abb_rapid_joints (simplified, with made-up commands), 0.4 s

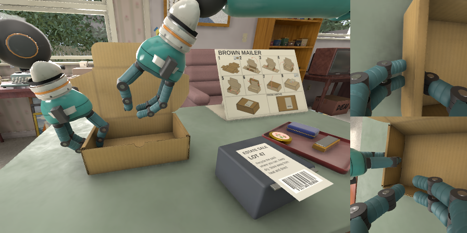R joints 86 56 -65 112 -107 57 -18, 509 -21 144, 28 49 -82, 16 -87 -47, 10, tips 0 -13 145, 12 13 147, -12 14 147. L joints 90 51 -79 92 -102 60 -28, 558 92 38, 19 -22 -96, -4 -98 22, 5, tips 0 12 144, 12 -10 145, -12 -11 145. Torso joints 436. Base. Camera 193 -24 250, 89 -24 -39, -26 -97 0
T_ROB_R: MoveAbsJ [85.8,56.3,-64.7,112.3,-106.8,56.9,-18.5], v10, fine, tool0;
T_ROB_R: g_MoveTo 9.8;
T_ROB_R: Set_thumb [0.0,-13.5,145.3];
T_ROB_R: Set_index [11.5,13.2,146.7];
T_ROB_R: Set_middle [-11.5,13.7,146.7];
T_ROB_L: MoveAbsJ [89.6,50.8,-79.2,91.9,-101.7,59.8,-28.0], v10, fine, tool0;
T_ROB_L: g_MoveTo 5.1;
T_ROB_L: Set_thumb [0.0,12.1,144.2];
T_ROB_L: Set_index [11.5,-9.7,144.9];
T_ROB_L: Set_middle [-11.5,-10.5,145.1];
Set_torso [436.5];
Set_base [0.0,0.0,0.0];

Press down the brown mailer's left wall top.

T_ROB_R: MoveAbsJ [81.0,50.2,-64.3,107.5,-107.1,43.3,-23.3], v200, fine, tool0;
T_ROB_R: g_MoveTo 0.0;
T_ROB_R: Set_thumb [0.0,-8.0,143.7];
T_ROB_R: Set_index [11.5,7.6,145.2];
T_ROB_R: Set_middle [-11.5,8.1,145.1];
T_ROB_L: MoveAbsJ [89.3,50.6,-79.4,91.7,-101.7,59.7,-28.2], v10, fine, tool0;
T_ROB_L: g_MoveTo 0.4;
T_ROB_L: Set_thumb [0.0,0.2,138.3];
T_ROB_L: Set_index [11.5,-3.9,143.1];
T_ROB_L: Set_middle [-11.5,-3.8,142.4];
